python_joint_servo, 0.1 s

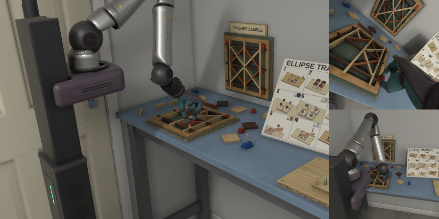R joints 10 61 -28 132 -39 -59 21, 370 -150 954, 3 0 -100, 100 -4 3, 4, tips 15 34 124, 16 62 125, 7 45 63, -10 43 56, -22 42 50. Torso joints 888. Base. Camera -475 -1225 1508, 53 78 -35, 81 -59 -8
arm.servo_j([0.183, 1.065, -0.491, 2.296, -0.680, -1.037, 0.366])
arm.gripper.move(0.004)
arm.move_thumb(0.015, 0.034, 0.124)
arm.move_index(0.016, 0.062, 0.125)
arm.move_middle(0.007, 0.045, 0.063)
arm.move_ring(-0.010, 0.043, 0.056)
arm.move_little(-0.022, 0.042, 0.050)
torso.move(0.888)
base.move(0.000, 0.000, 0.000)

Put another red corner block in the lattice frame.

arm.servo_j([0.188, 1.127, -0.470, 2.296, -0.654, -1.098, 0.314])
arm.gripper.move(0.000)
arm.move_thumb(0.016, 0.049, 0.119)
arm.move_index(0.018, 0.048, 0.120)
arm.move_ring(-0.010, 0.044, 0.056)
